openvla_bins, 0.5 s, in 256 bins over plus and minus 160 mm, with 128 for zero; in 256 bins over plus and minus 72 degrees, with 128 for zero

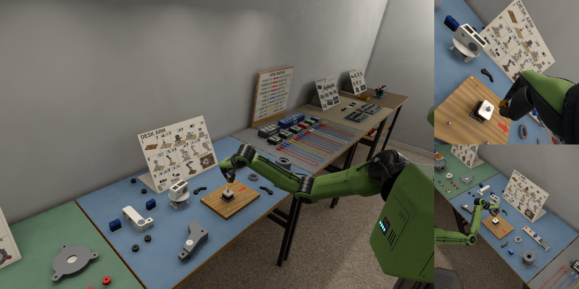R 55 157 1204, 14 76 63, -68 -38 62, 4, tips 15 32 125, 16 59 126, 6 44 66, -10 42 59. Base. Camera 826, 6 -88 -46

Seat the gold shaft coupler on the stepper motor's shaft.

127 153 142 128 127 127 0 128 128 128 128 128 128 128 128 128 128 128 128 128 128 128
